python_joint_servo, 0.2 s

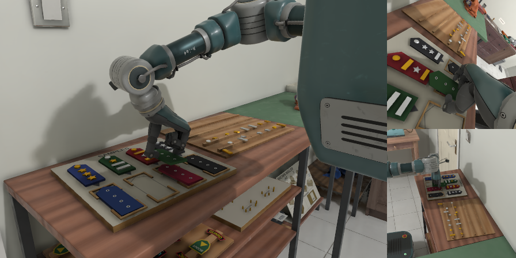R joints 96 8 -111 92 -88 101 -6, 479 11 900, 0 10 -100, -4 -99 -10, 26, tips 17 19 107, 17 75 108, 6 45 63, -10 42 56, -22 41 51. Torso joints 686. Base. Camera -37 399 1175, 70 -65 -30, -68 -73 -1
arm.servo_j([1.673, 0.147, -1.937, 1.601, -1.540, 1.766, -0.110])
arm.gripper.move(0.026)
arm.move_thumb(0.017, 0.019, 0.107)
arm.move_index(0.017, 0.075, 0.108)
arm.move_middle(0.006, 0.045, 0.063)
arm.move_ring(-0.010, 0.042, 0.056)
arm.move_little(-0.022, 0.041, 0.051)
torso.move(0.686)
base.move(0.000, 0.000, 0.000)

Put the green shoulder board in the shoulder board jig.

arm.servo_j([1.640, 0.046, -1.917, 1.590, -1.531, 1.760, -0.038])
arm.gripper.move(0.011)
arm.move_thumb(0.017, 0.029, 0.104)
arm.move_index(0.018, 0.064, 0.104)
arm.move_little(-0.021, 0.041, 0.052)
